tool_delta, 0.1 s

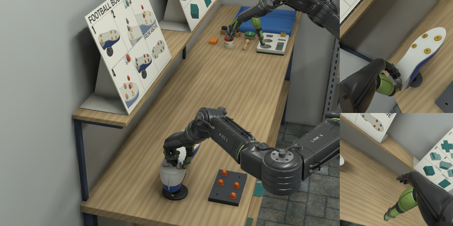R 273 713 1780, 0 100 0, -92 0 39, 96, tips 15 -12 123, 21 106 124, 4 106 125, -13 107 122, -28 104 102. L 28 933 1328, -1 100 0, 82 1 -57, 16, tips 15 -31 125, 23 -63 125, 6 -61 125, -10 -40 64, -22 -40 58. Base. Camera 1074, 0 49 87, 100 0 0

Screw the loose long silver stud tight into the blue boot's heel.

R500500500 L498499501499500500491t501495500i500505500m500503501r500500502l500501502 B500500500
